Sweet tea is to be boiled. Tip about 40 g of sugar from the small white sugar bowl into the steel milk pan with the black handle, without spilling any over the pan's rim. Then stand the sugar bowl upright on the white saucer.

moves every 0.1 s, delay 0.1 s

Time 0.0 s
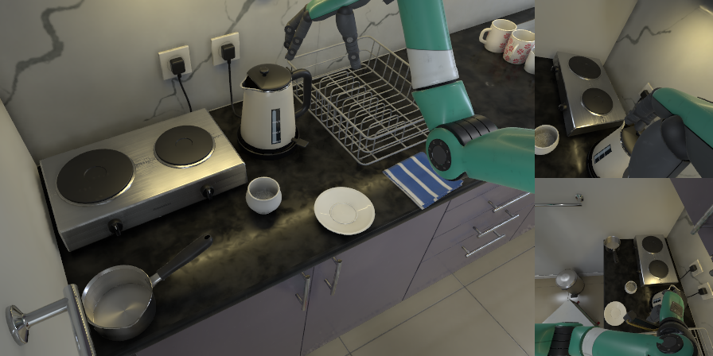C547 R523629460500600500405500531119t521486652i530630654m506630655

hold
R500504498499502502500i500497501
R500510494497505504500t500507502i500495501m500497500
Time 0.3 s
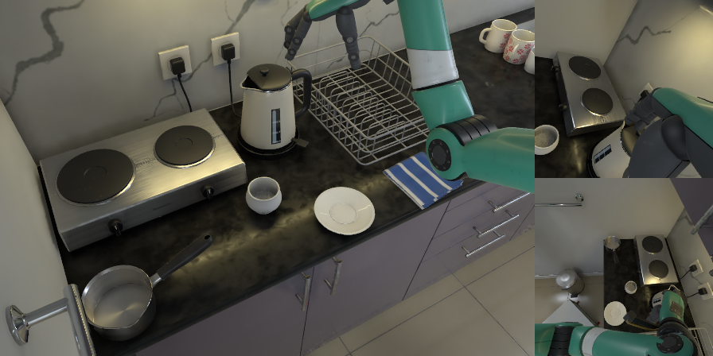C547 R523630460500600500405500531119t521486652i530629654m506630655

R500516491494509507500t500502501i500498501
R499521488492511509500t500504501i500497501
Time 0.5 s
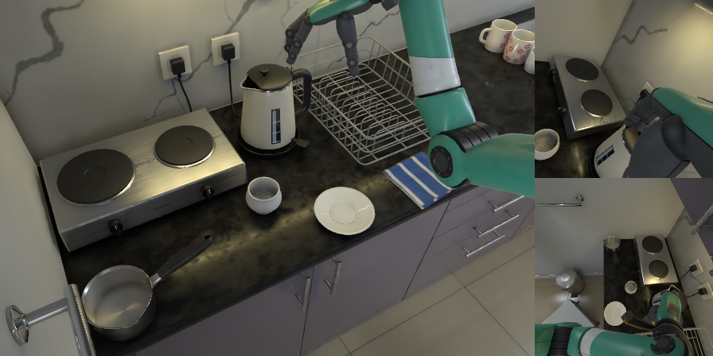C547 R523632459495600497407497536117t521490653i530625655m506629654

R500524487492512510500t500513503i500491502m500494501
R499525486492513510500t500503501i500498500m500499500
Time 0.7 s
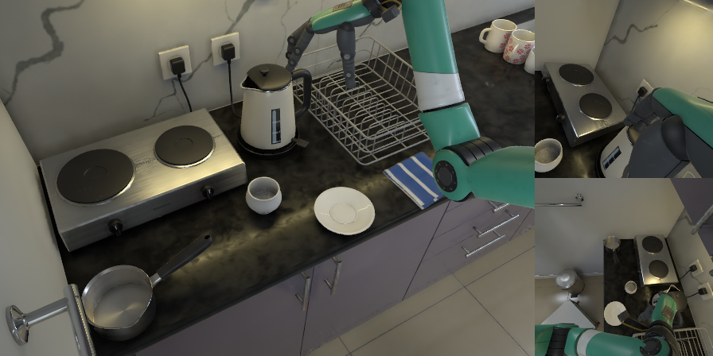C547 R522637456487599492411492545115t521491653i530625655m506627655

R499525486491513510500t500506501i500498500m500498500
R499525486491512511500t500493498i500506498m500501499
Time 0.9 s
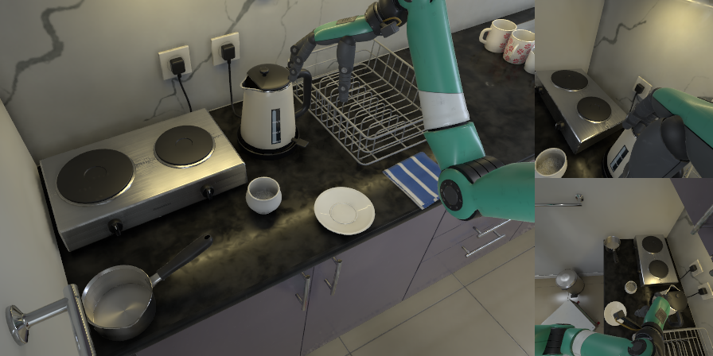C547 R522643452479597488417488554106t521496655i530621656m506625655

R500525486492512511500
R499526486492513510500
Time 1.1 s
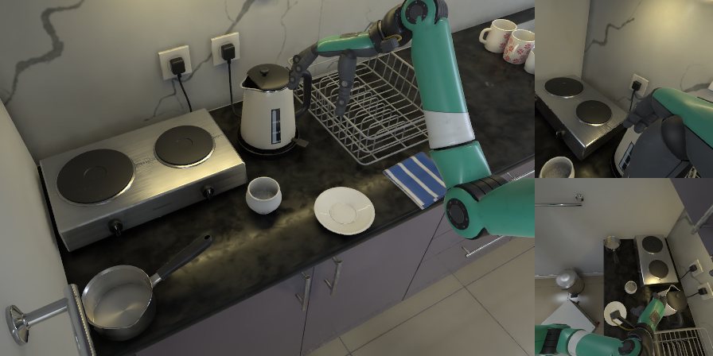C547 R521648449469594484423485562109t521494654i530623655m506625654

R499526486492513510500i500501500
R498525486492512510500
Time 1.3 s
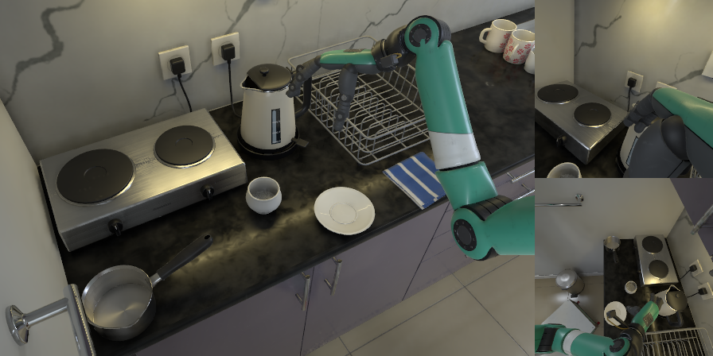C547 R520654446460590482431483571114t521491653i530625654m506625654

R498526486491512510500
R498526486491513510500
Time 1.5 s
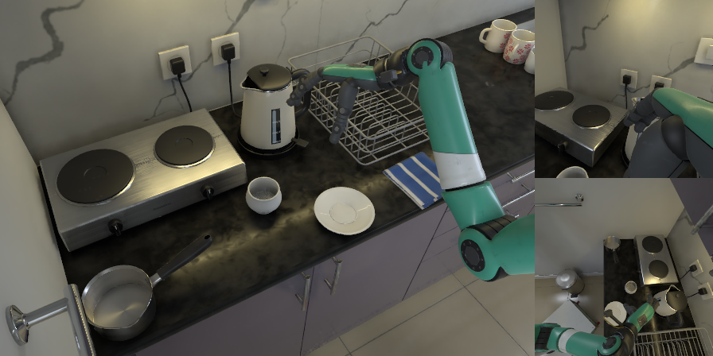C547 R519659443451585481440483578115t521491653i530626654m506625654

R498526486492513511500
R497526486492513511500
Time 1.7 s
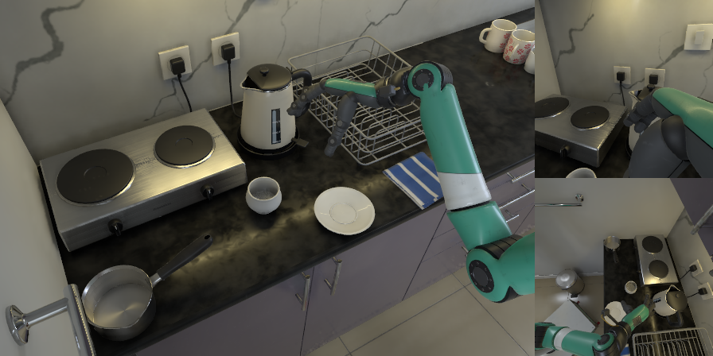C547 R519664440443580481449484585115t521491653i530625655m506625654

R497527486492512510500
R497527486492512510500
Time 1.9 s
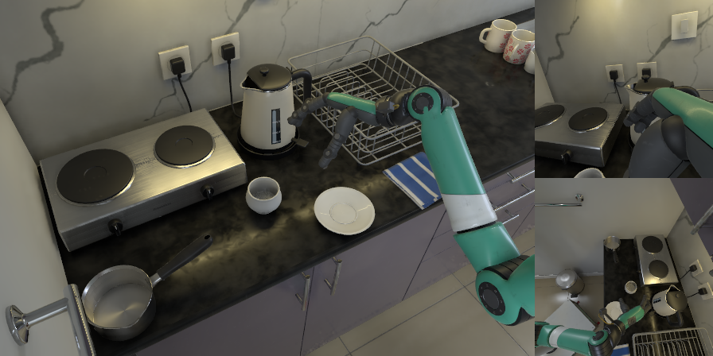C547 R517670437434573482459485590115t521491653i530625655m506625654

R496527487492513510500
R495527487492513510500
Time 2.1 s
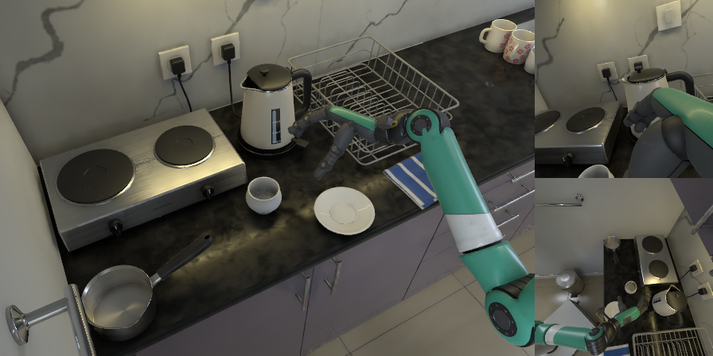C547 R516676434427567485469488594115t521491653i530625655m506625654

R494527488492513510500
R492527489492513510500
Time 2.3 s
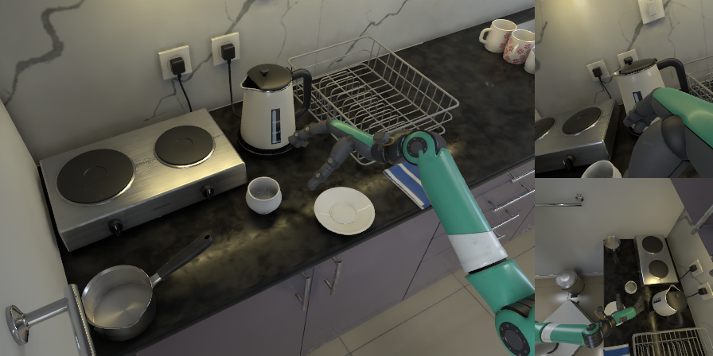C547 R515682432421560489480491598115t521491653i530625655m506626654

R492523491493511509500
R492518494494509508500
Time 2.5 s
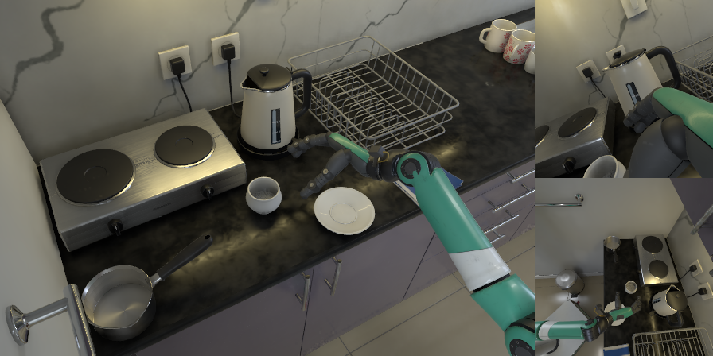C547 R512687429416553493489496599115t521491653i530625655m506626654

R494511497496506505500
hold
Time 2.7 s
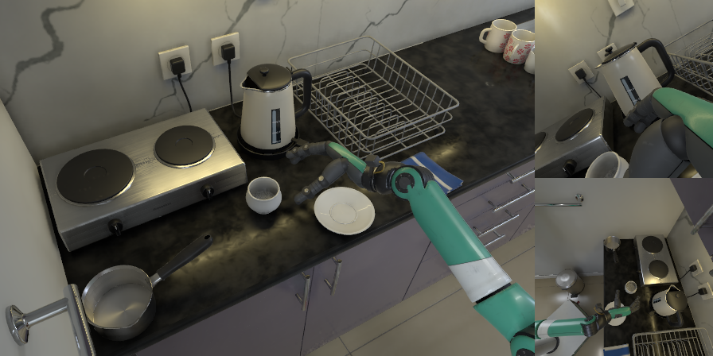C547 R511690429412548496495500600115t521491653i530625655m506625654

hold
R499501500
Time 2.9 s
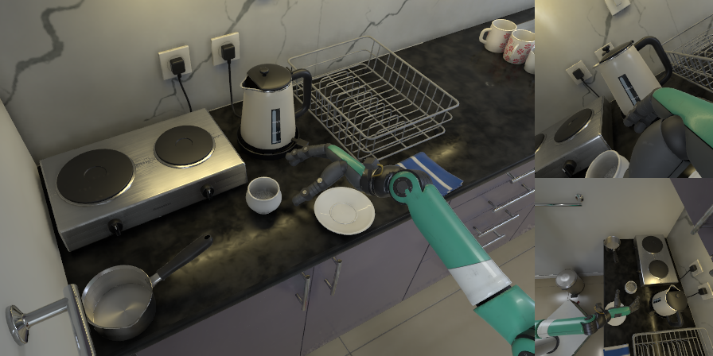C547 R510691429412547497497500600115t521491653i530625655m506626654

R493506500
R486511500t500501500i500499500m500499500
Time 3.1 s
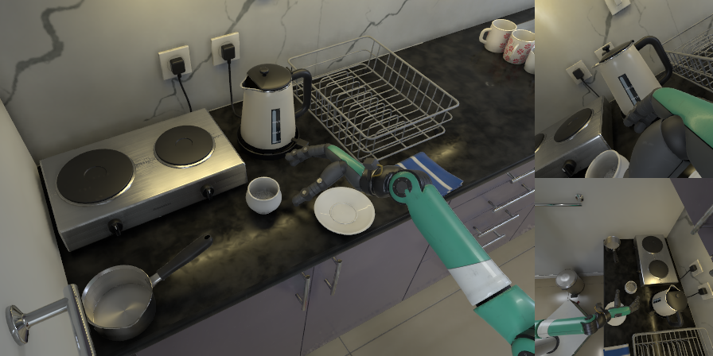C547 R510691429412548497497500600115t521491653i530625655m506626654

R481515500
R478518499t500502500i500498500m500497500
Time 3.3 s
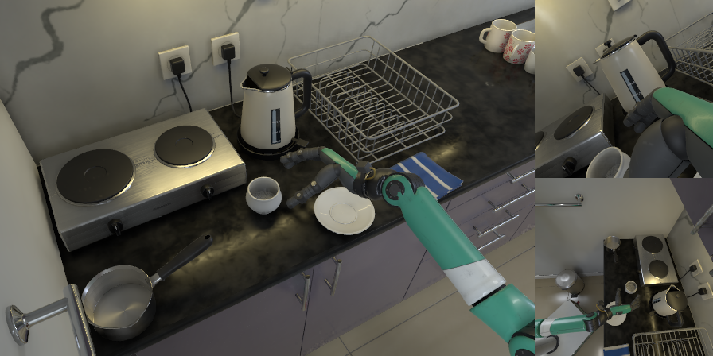C547 R506694429412548497496500600113t521491653i530624655m506625654

R477520499t500505501i500498501
R478519499t500503500i500498500m500497500
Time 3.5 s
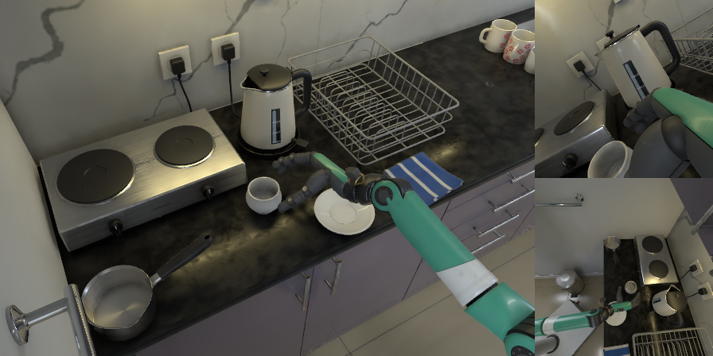C547 R501699429412548497496500600111t521493653i530623655m506623654

R481516499t500503500i500498500
R485512499t500509502i500494501m500496501
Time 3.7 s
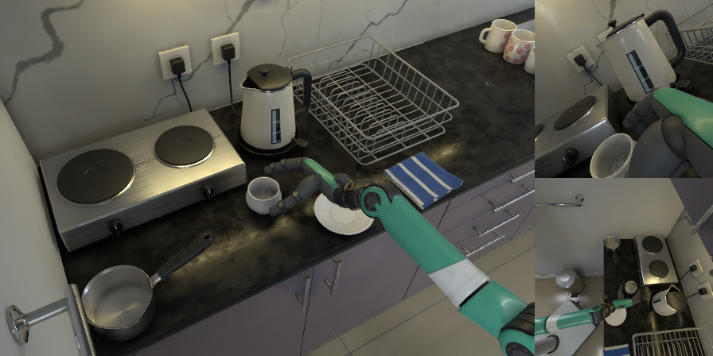C547 R496703429412548497496500600106t522495653i530622655m506622654

R490508499t500502500i500498500
R494505500t500503500i500499500m500498500
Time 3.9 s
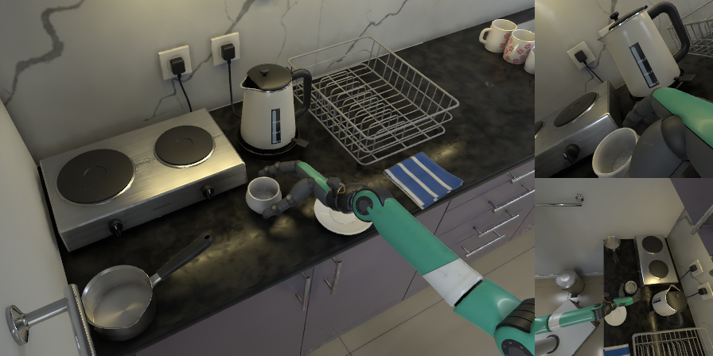C547 R493705429412547497496500600099t522500654i530619656m506620655

R497502500t500509501i500495501m500497500
R499500500t500497500i500502500m500500499
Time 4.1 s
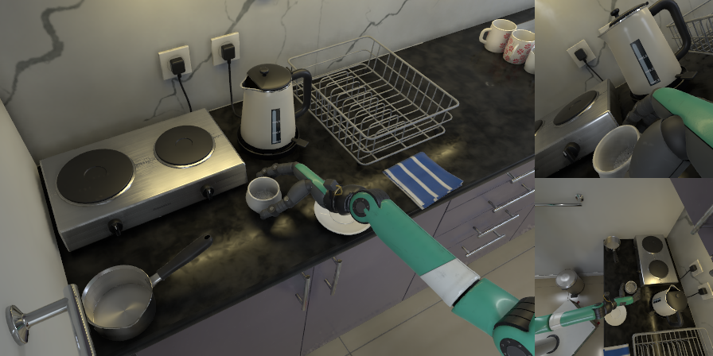C547 R492706429412548497496500600098t522500654i530619655m506618655

Rt500503500i500498500m500498500
Rt500495498i500504498m500498500
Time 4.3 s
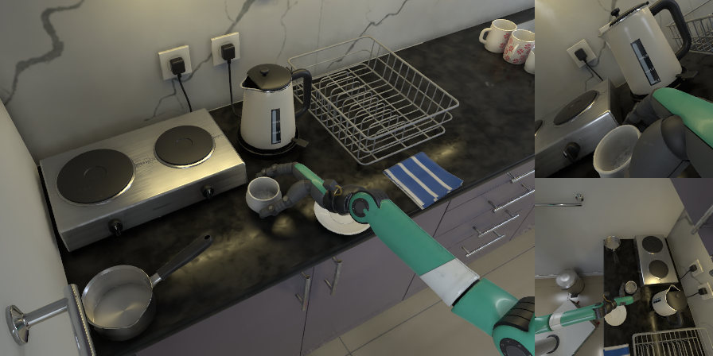C547 R492706429412548497496500600096t522502655i530618656m506618654

Rt500499499i500500499m500495500
Rt500501499i500498499m500495500
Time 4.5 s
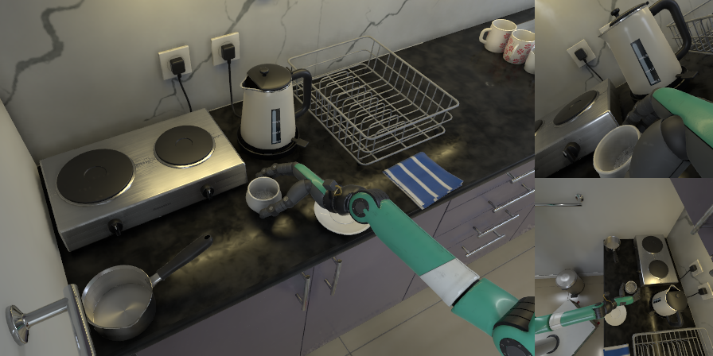C547 R492706429412548497496500600095t522501654i530618655m506616654

Rt500504500i500495500m500495500
Rt500504500i500495500m500495500
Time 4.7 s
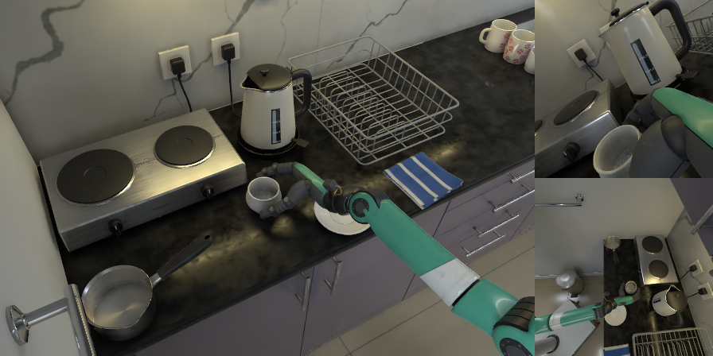C547 R492706429412548497496500600092t522502653i530616654m506612654

Rt500504500i500494500m500495500
Rt500504500i500495500m499500500
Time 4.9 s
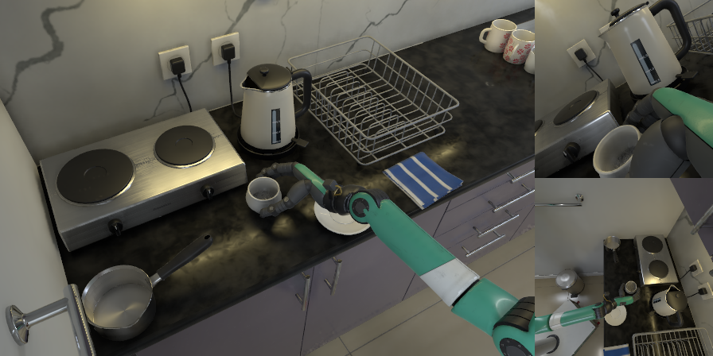C547 R492706429412548497496500600087t522504653i530613655m506610654

Rt500504500i500495500m500501500
Rt500499500i500495500
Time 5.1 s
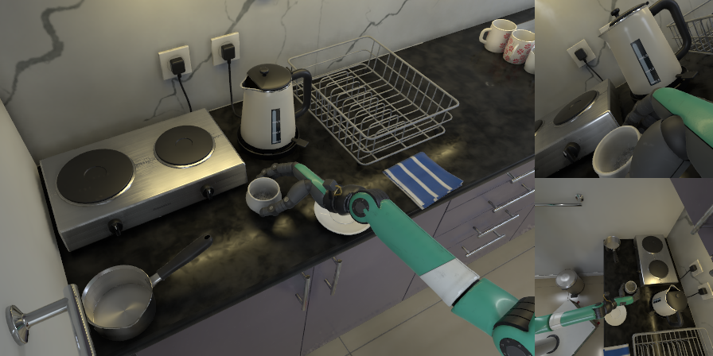C547 R492706429412548497496500600083t522506653i530609654m505610654

Ri500495500
Rt500505500i500497500m500498500
Rt500516500i500491500m500495500
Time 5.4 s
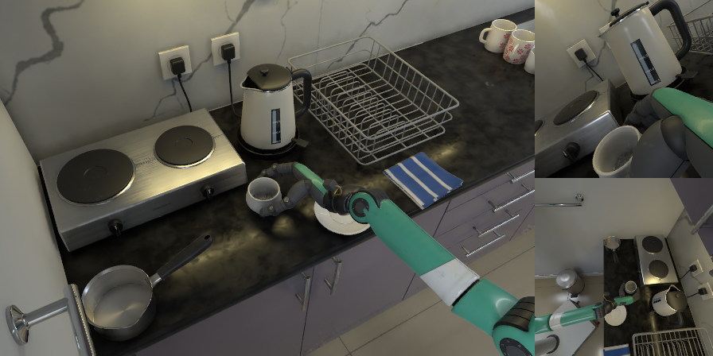C547 R492706429412548497496500600083t522505653i530606654m506610654

Rt501527498i500485499m500491499
Rt501528498i500482499m500491499
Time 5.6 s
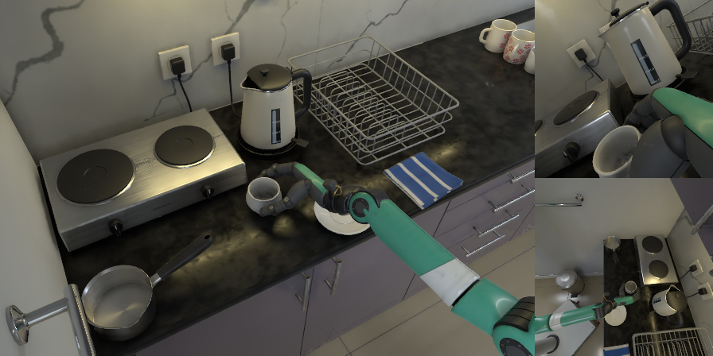C547 R492706429412548497496500600079t522508653i530606654m506609654

Rt501528497i500480499m500489499
Rt501528497
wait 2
R500491499
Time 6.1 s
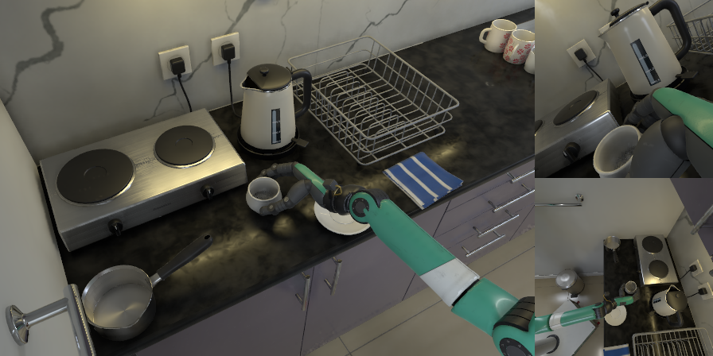C547 R492706429412548497496500600077t522509653i530605655m506608654

R499481499
R495470497501499500500
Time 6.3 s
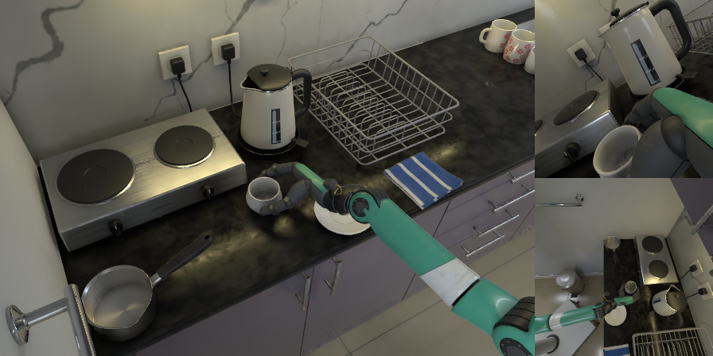C547 R492705428412548497496500600077t521509653i530605655m506608654

R491462493501498499500
R483459487504497497500
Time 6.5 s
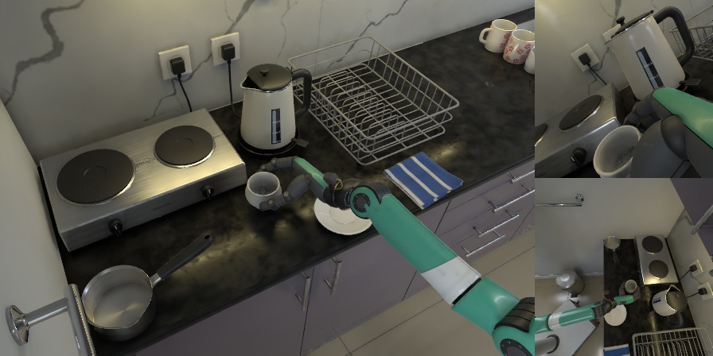C547 R491699428412548497496500600077t521509653i530605655m505608654

R474461481507496495500
R467467475509495494500
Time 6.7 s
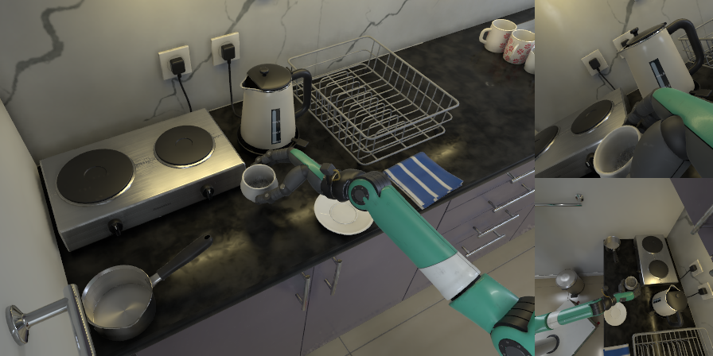C547 R488690425413550496494497600077t521509653i530605655m505608654

R464474472511494494500
R462480470512494494500t503529497i499481498
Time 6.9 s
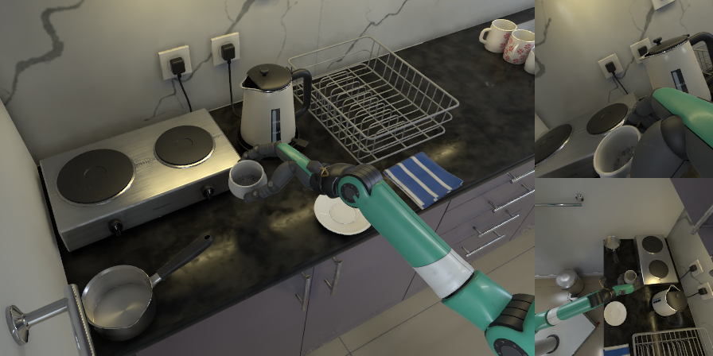C547 R480683420416555497490491599077t521509653i530605655m505608654

R461485468512494493500
R461489467513493493500
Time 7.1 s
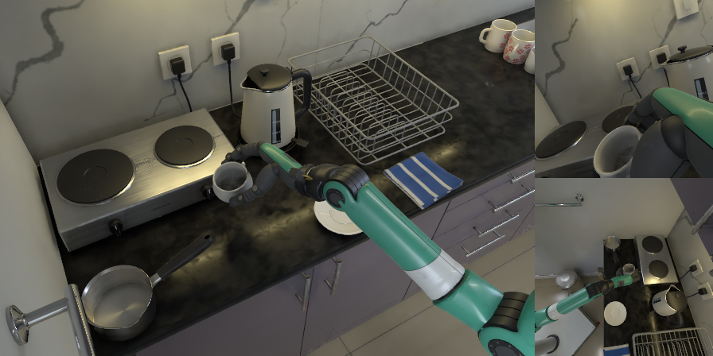C547 R472678414419559498485483597077t521509653i530605655m505608654

R460491468514493493500
R462495469515494493500
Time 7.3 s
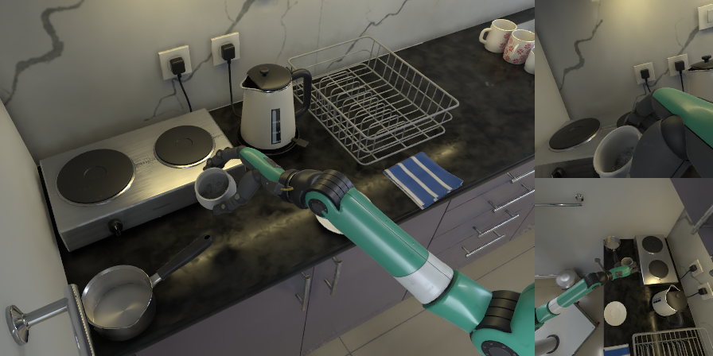C547 R463676407423564501479474594077t521509653i530605655m505608654

R463497470516495493500
R465499471516495493500
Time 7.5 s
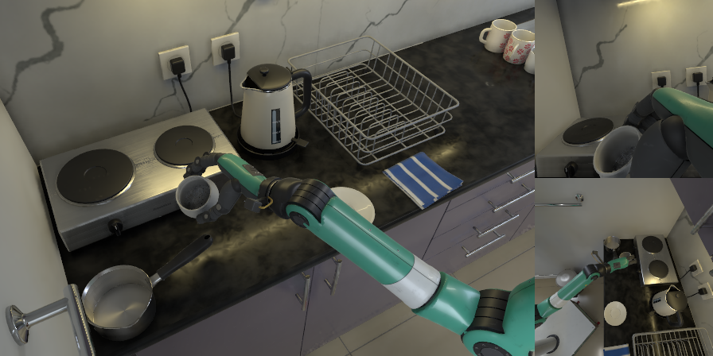C547 R454675401427569505473465590077t521509653i530605655m505608654

R466500472516495493500
R468501473516496494500
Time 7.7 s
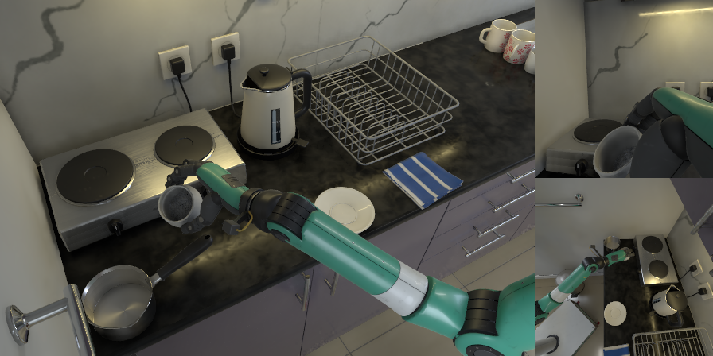C547 R446675395432572511468456584077t521509653i530605655m505608654

R469503473516496494500
R470504474516496494500
